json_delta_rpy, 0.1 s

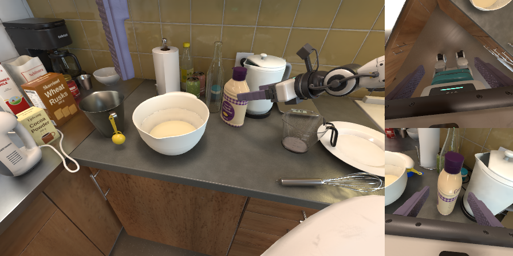R 489 -519 164, 87 0 -50, 0 -100 0, 98. L 305 -10 401, 0 0 -100, 0 -100 0, 128. Camera 142 -47 453, 65 -42 -63, -55 -84 0

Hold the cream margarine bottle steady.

{"right": {"position": {"x": 3.7, "y": 0.0, "z": -2.0}, "grip": 0.74}}
